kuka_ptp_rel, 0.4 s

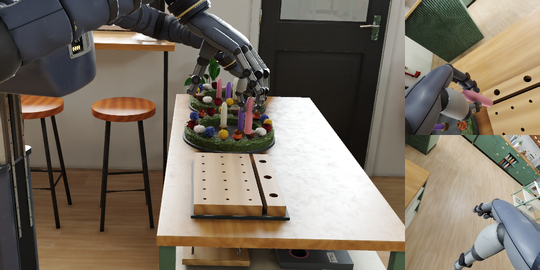R joints 91 66 -71 122 -109 86 -126, 501 -268 410, 0 0 -100, 100 0 0, 96, tips 15 -12 123, 21 106 124, 4 106 125, -13 107 122, -28 104 102. L joints 40 67 -52 121 36 -77 69, 501 322 204, 0 0 -100, -95 -31 0, 14, tips 15 -31 124, 24 -60 125, 6 -61 125, -10 -42 56, -22 -42 51. Torso joints 800. Base. Camera 603 -1109 640, -15 93 -34, 98 18 3

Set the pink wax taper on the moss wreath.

R: PTP_REL {A1 -0.04, A2 0.03, A3 -0.01, A4 -0.08, A5 0.00, A6 -0.07, A7 -0.08}
L: PTP_REL {A1 -8.70, A2 19.65, A3 2.74, A4 0.81, A5 4.62, A6 11.01, A7 9.92}
L: GRIP(0.0)
